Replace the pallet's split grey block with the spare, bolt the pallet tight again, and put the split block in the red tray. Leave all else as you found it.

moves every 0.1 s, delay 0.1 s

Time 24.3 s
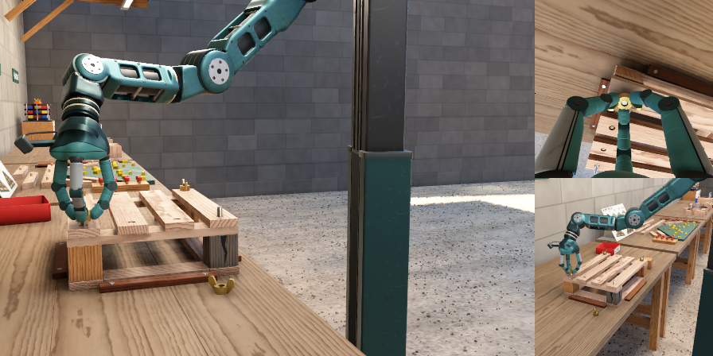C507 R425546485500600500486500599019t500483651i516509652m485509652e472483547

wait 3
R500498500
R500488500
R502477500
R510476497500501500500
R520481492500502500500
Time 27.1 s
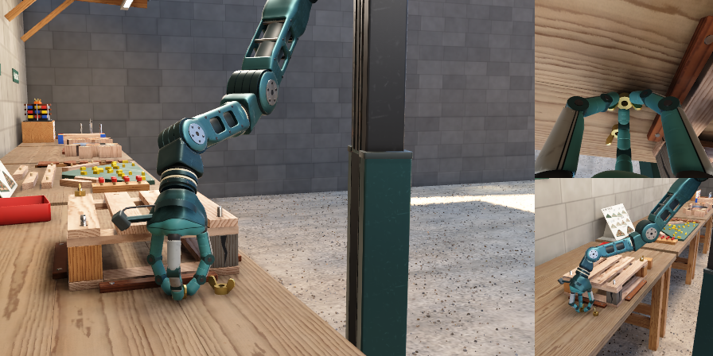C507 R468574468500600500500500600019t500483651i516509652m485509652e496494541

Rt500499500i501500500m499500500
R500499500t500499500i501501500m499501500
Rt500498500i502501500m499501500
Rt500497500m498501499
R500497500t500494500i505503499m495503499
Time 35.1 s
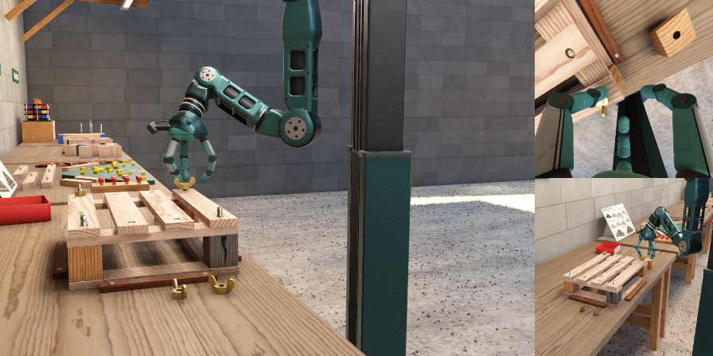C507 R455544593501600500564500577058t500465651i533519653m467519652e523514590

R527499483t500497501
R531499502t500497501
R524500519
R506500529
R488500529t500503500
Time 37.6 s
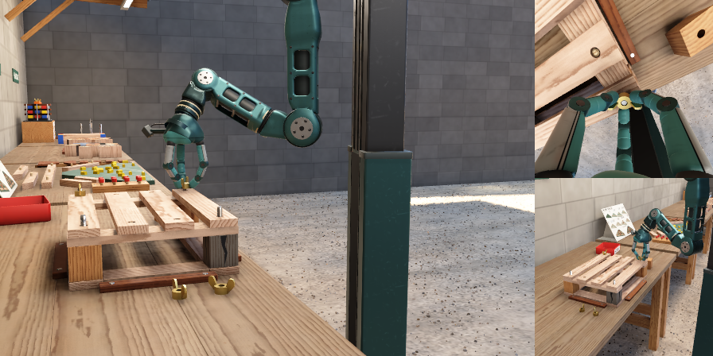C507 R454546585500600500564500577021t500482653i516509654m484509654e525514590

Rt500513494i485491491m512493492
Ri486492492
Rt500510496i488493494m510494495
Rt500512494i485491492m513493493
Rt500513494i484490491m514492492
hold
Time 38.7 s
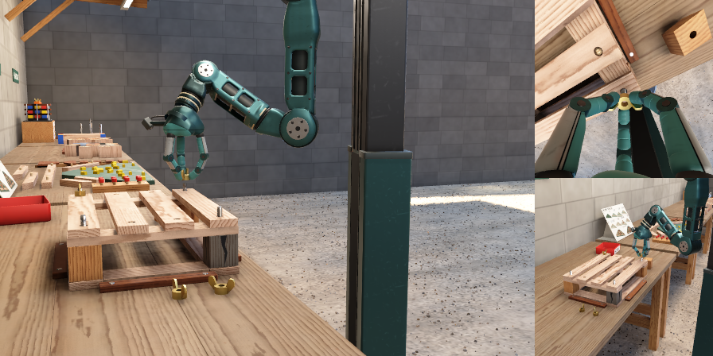C507 R454540585500600500565500576018t500484653i515509653m485509652e523514590

R489486535500507500500
R484495547500509500500i488492494
R483499553500510500500
R484500554500510500500t500511495i486491493m512494494
R484502554501510499500t500512494i485490491m513493493
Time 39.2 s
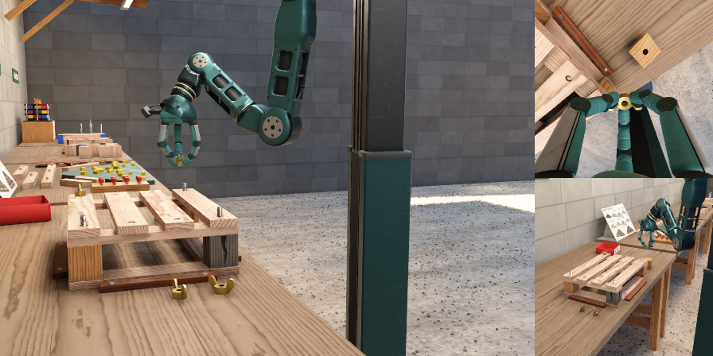C507 R447535607500600499575501566018t500484653i516509653m485509652e511514595

R484505553501510500500t500513494i483490490m514492492
R484511552501510500500
R485518549501510500500i484490491
R487528544501509500500i484490491
R489538537501507500500
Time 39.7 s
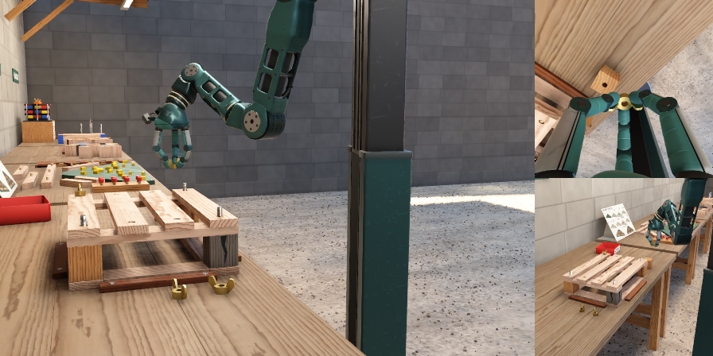C507 R438541635501600499586500551018t500484653i515509653m485509652e501510606

R492546528501505501500
R494550519501504501500
R496550511
R498546505
R500535501
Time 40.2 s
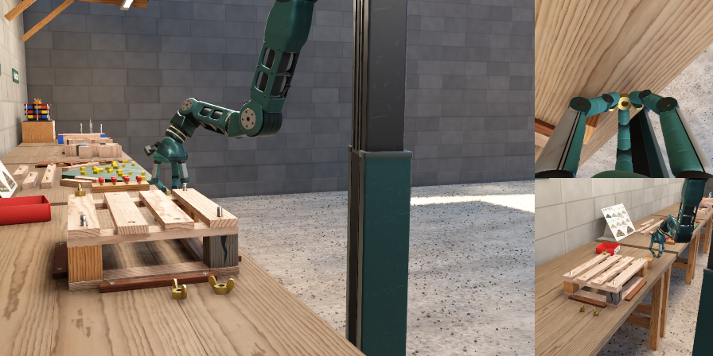C507 R435565647501600499590500544018t500484653i515509653m485509652e499509611

R500522499
R500511498
Rt500509496i488492494m510495495
R500500499i488492494m510495495
R500500500500501500500m510495495
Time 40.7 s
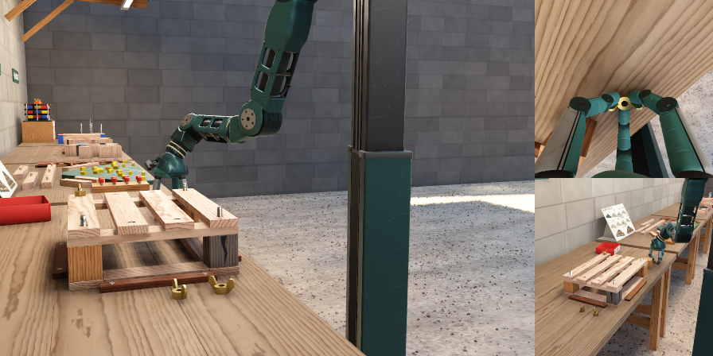C507 R435574647500600500590500544018t500484653i515509653m484509652e499509611

R500500500i488492493m510495495
hold
Rt500507497i491494495m508496496
R500499500t500502499i497498499m503499499
Rt500499500i501500500m499500500
Rt500499500i501501500
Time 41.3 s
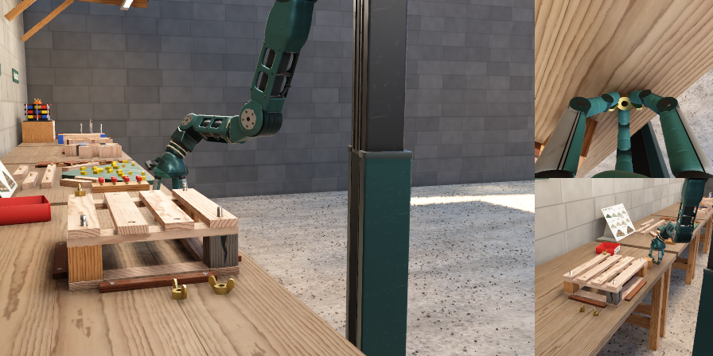C507 R435574647500600500590500544019t500484653i516509653m484509652e499509610

Rt500498500i502501500m499501500
Rt500498500i502501500m498501500
R500497500t500493500i505503500m495503500
R500486500t500489500i508505500m491505500
R500474499t500485499i512507499m487508500
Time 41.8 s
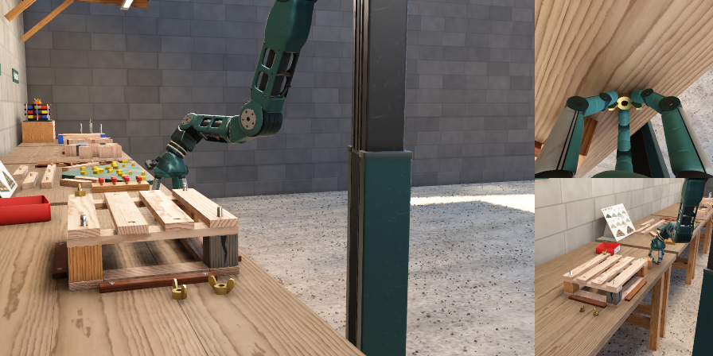C507 R435573647500600500590500544027t500479653i519511653m481511652e499509610

R499461497t500486499i512507499m487507500
R497453494m492504500
R494450488500499500500t500496500
R491453481
R488460473
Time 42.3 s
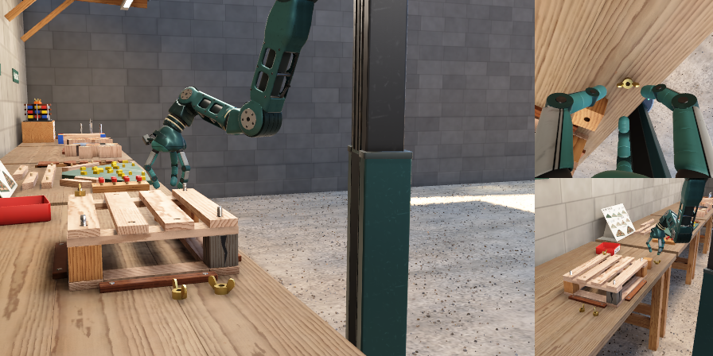C507 R434552644500600500590500544060t500462652i533519652m467519652e498509610

R484467465500499499500
R481475459500498499500
R480483455499498500500
R479491453499498500500
R479495452
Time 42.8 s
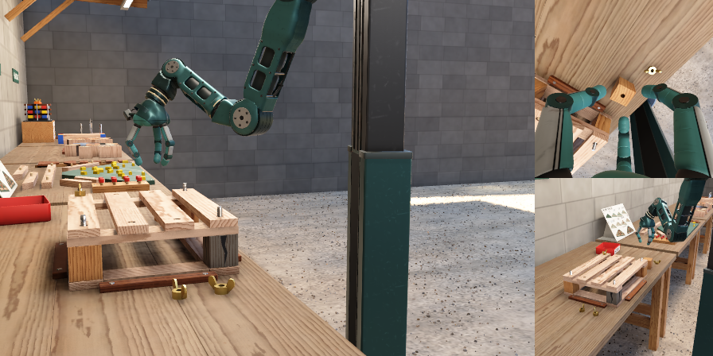C507 R425536625500600500589500546060t500462652i533519652m467519653e493508605

R479498452500498500500
R479500452
R478500452499498500500
R478500452
R479500453500498501500
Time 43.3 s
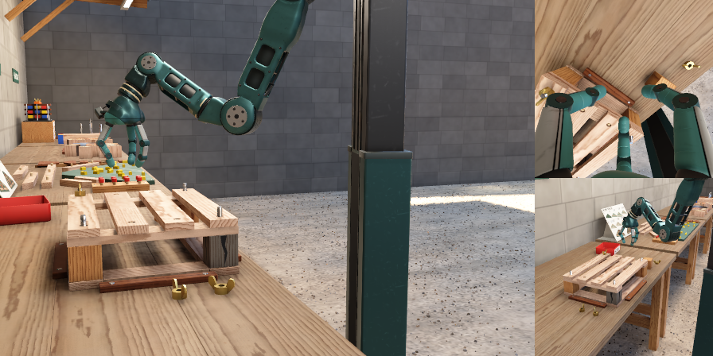C507 R414535599501600500587499549060t500462652i533519652m467519653e486507597

R479500452
R479500452
R480500454499498500500
R484500463
R488500474
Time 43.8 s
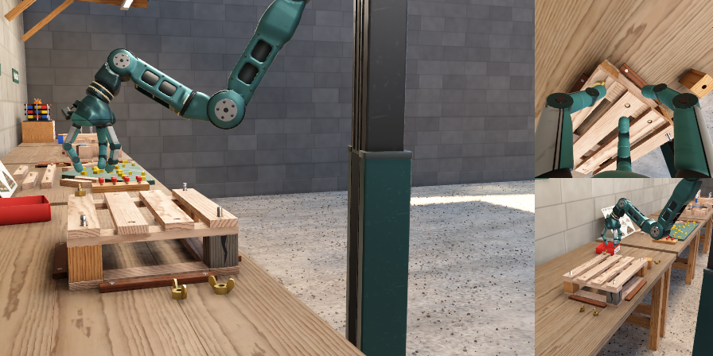C507 R403535574501600500586499552060t500462652i533519652m467519653e478503587

R494500486
R498499496
hold
hold
hold
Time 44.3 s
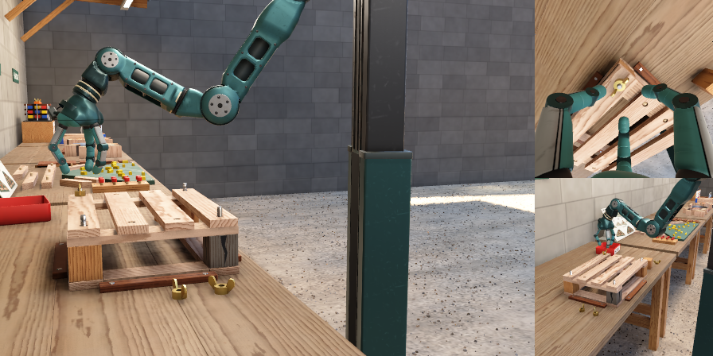C507 R399535566501600500585499552060t500462652i533519652m467519653e475501584

hold
R507504505500499501500
R514508510
R521512515
R523515516
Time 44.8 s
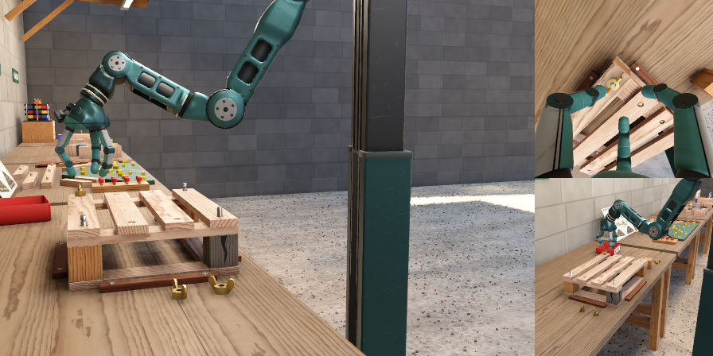C507 R403537569500600500585501553060t500462652i533519652m467519653e478503585

R518520512
R509521508
R497514507
R488505507
R478500501
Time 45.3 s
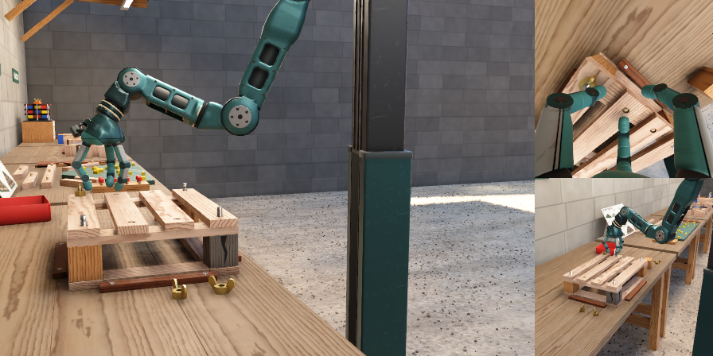C507 R408546575500600500585500553060t500462652i533519652m467519653e487507588

R474500492
R481499480
R495500470t500497501
R514500473t500496501
R528500485
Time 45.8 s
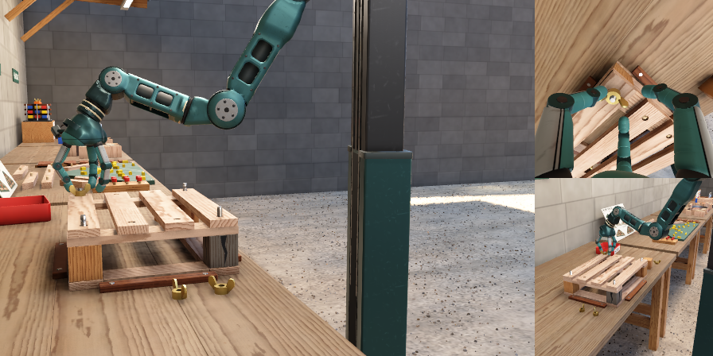C507 R400546567500600500585500553060t500462652i533519652m467519653e479503585

R531499505
R523499522
R504499530
R486500528t500504499
R473500515t500504499
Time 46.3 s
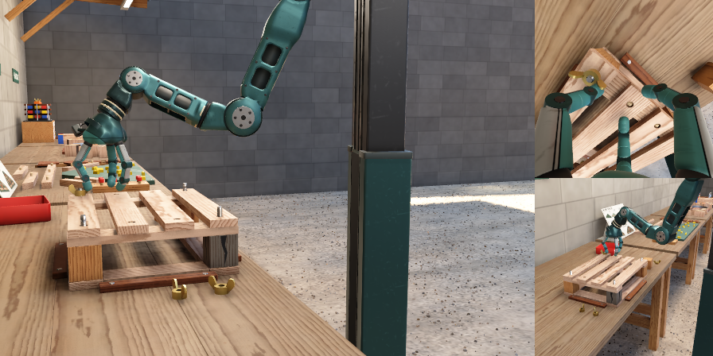C507 R410545573499600499585501553063t500459653i533519652m467519653e488508587

R468500498t500503499
R477500481
R492500470t500498501
R512499472t500497501
R527499482t500497501
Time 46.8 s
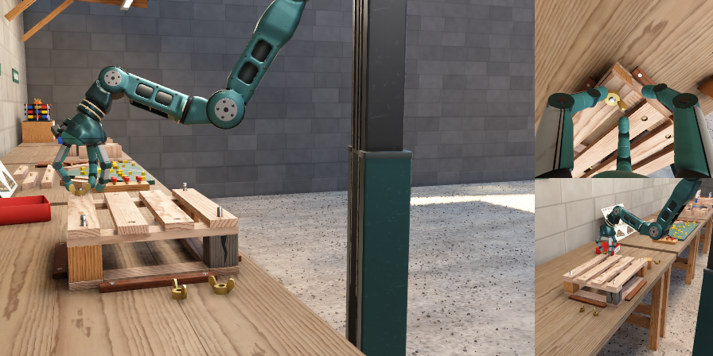C507 R400545567500600500585500553059t500464652i533519652m467519653e479503586

R531500501t500498500
R525499519
R508499530t500502500
R489500530
R474500517t500504500
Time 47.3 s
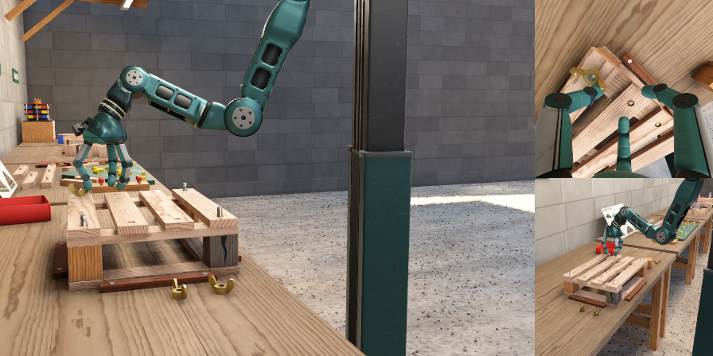C507 R410545572499600500585501553062t500459653i533519652m467519653e488508587

R468500501
R475500484
R489500471t500498500
R509499471t500497500
R524499480t500497500
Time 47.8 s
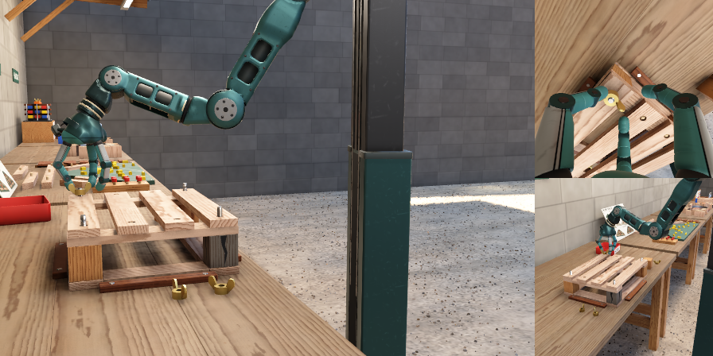C507 R400545568500600500585500553059t500464652i533519652m467519653e478503586

R531500498t500498500
R527500516
R511500528
R493500531t500503499
R477500520t500504499
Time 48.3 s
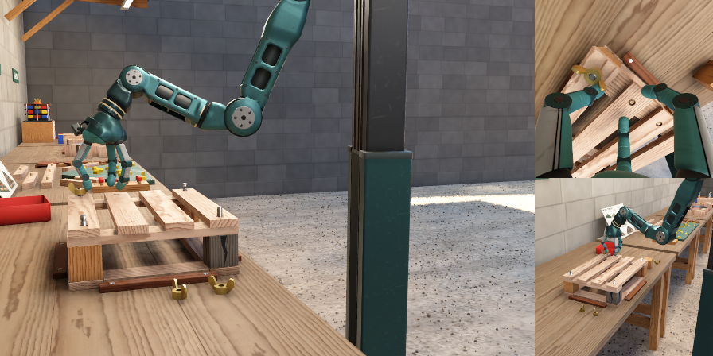C507 R410545572499600500585501553062t500459653i533519652m467519653e488508587

R468499505
R473499486
R485500473t500498501
R505500470t500497501
R522499477t500497501
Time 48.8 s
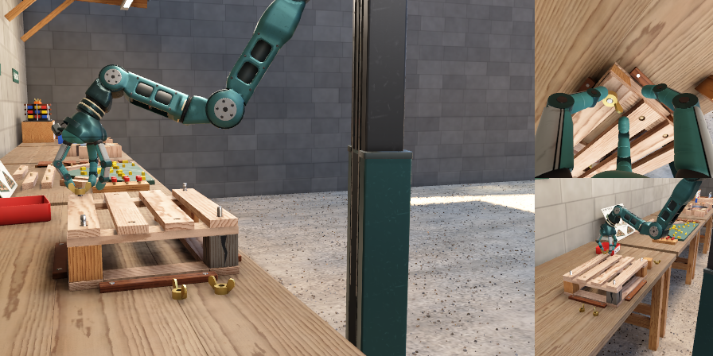C507 R399544569500600500585500553059t500464652i533519652m467519653e478503586

R531499495
R529500513
R514500526
R497500531
R479500523t500503500
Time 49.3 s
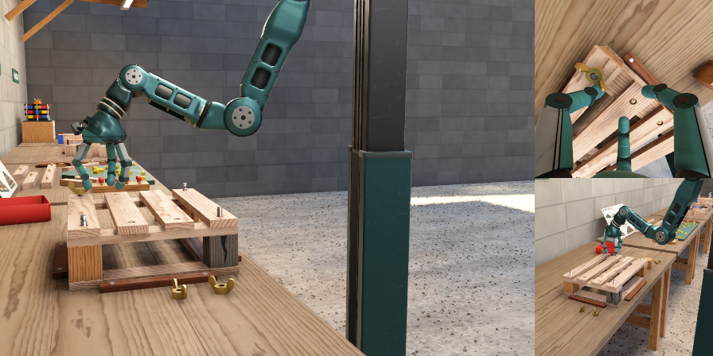C507 R410544571499600500585501553062t500459653i533519652m467519653e488508587

R469500509t500503500
R473500489
R484500475t500499500
R496499476
R504499486
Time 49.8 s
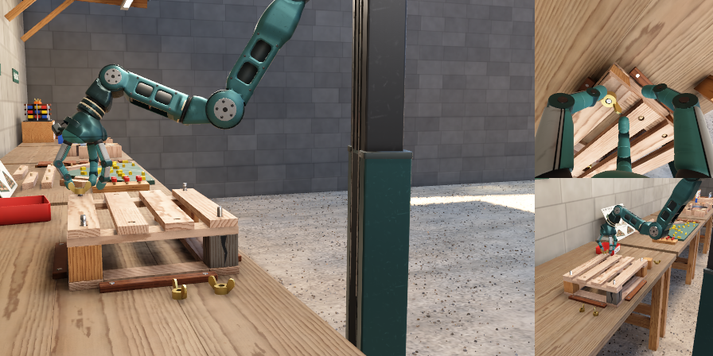C507 R399544569500600500585500553060t500462653i533519652m467519653e478503586

R505499494
hold
hold
hold
R493504497t500503500i498499500m502499500
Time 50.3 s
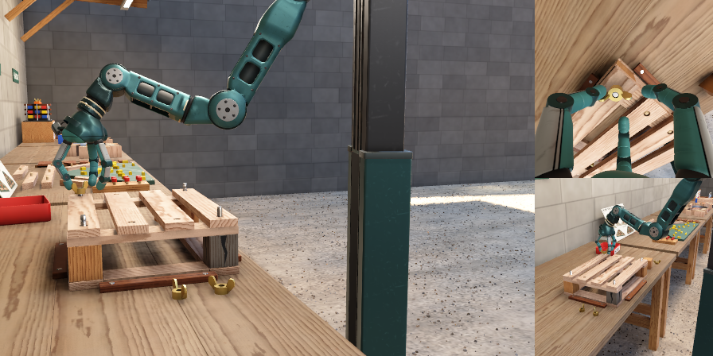C507 R401544567500600500585500553061t500462653i533519652m467519653e479503585

R488507494t500509500i493496500m507496500
R490505495t500513500i490494500m510494500
Rt500513500i490494500m511494500
Rt500513500i490494500m511494500
Rt500511500i490494500m511494500
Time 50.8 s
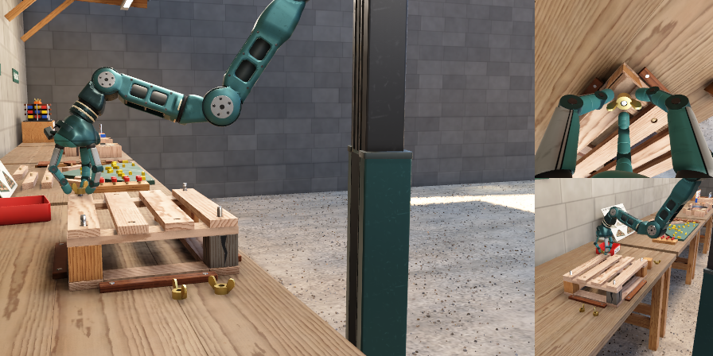C507 R397546565500600500585500553035t500476653i523514652m477513653e476501584

Rt500506500i490494500m507496500
Rt500501500i496497500m505497500
Rt500503499i499499499m502499499
Rt500508497i494497497m508495496
Rt500512495i489493494m513492493
Rt500514493i485491492m516491491
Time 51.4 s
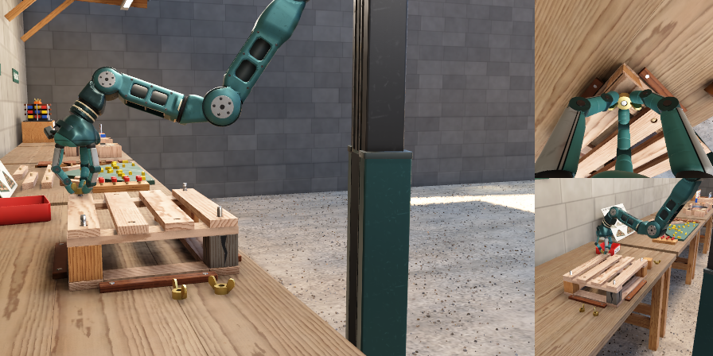C507 R397546565500600500585500553020t500483653i516509653m484509653e476501584

Rt500510496i490494495m511493494
Rt500509496
Rt500510495i488493494m512493493
R501498500t500509496i490494495m511493495
R501488500t500510495i489493494m512493493
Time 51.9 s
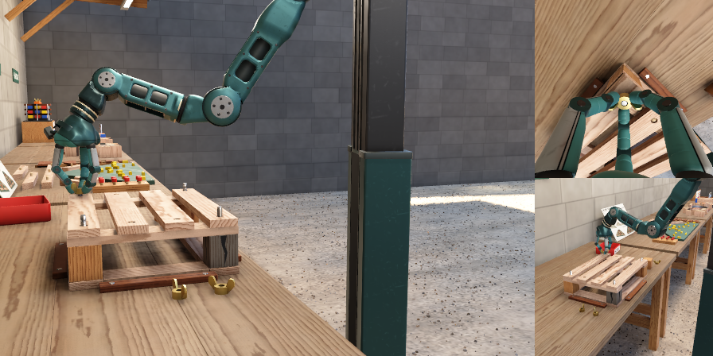C507 R397546565500600500585500553018t500484653i516509652m485509653e476501584

R502477502t500512494i487492492m514492492
R505474512t500511495i488493494m513492493
R510479523500501500500t500509496i490494495m511493494
R516487537
R520494548500501499500i489494494m512493494
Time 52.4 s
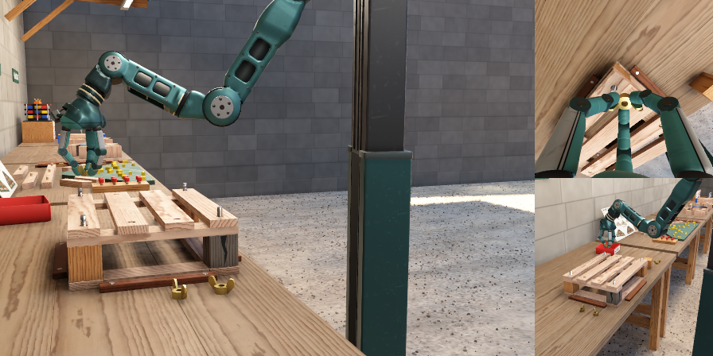C507 R400536572499600500585501552018t500484653i516509652m485509652e476502586

R522503552500502499500
R521512550t500511495i487493493m514492493
R518526542501501500500t500509496i489494494m512493494
R514540533501501500500i489494495m511493494
R510550522
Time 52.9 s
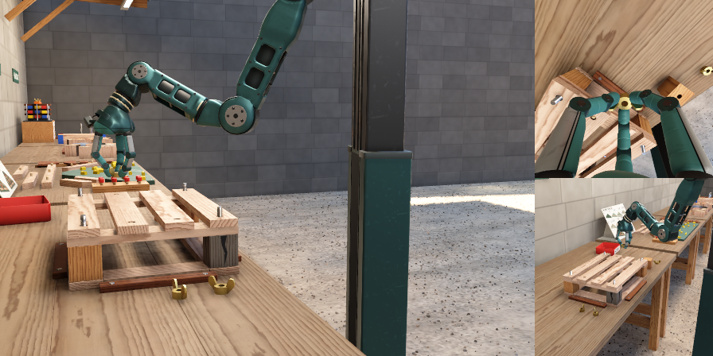C507 R410543597500600500587501550018t500484653i516509652m485509652e486507595

R506554514i489494494m512493494
R503553508t500510495i487493493m514492493
R502548504t500512495i485492492m515491492
R501535501t500512494i485492492m516491491
R500522500i485492492
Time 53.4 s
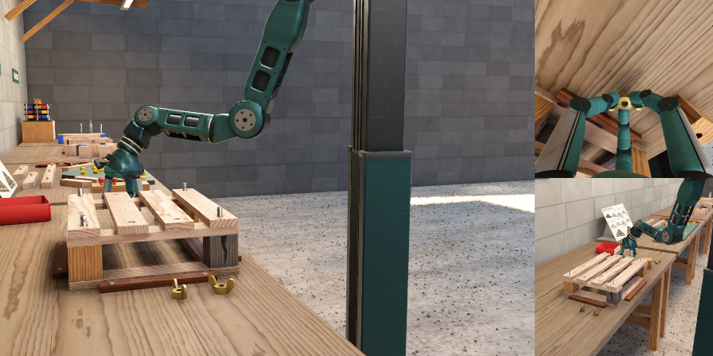C507 R413570602500600500587500550018t500484653i516509652m485509652e493509597

R500510500i485492492
Rt500508497i489494495m511494495
Ri489494495
Rm511494494
Rt500506497i492496496m509495496
